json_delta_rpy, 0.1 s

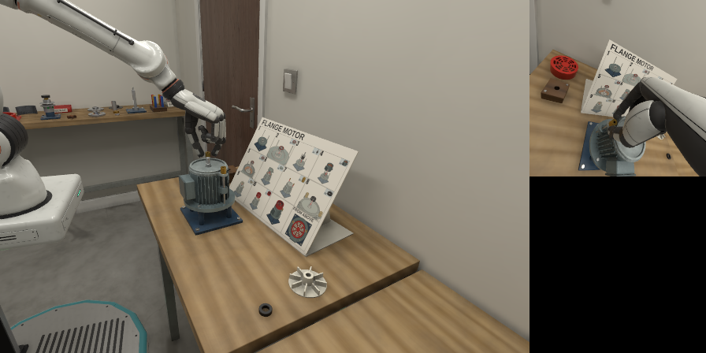R 584 5 195, 1 0 -100, 99 -14 1, 7, tips 21 46 176, 22 87 178, 9 61 105, -14 57 93, -30 55 84. Base. Camera 459 -889 512, 30 86 -41, 95 -32 3

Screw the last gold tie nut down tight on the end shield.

{"arm": {"position": {"x": -0.1, "y": 1.0, "z": 0.2}}}
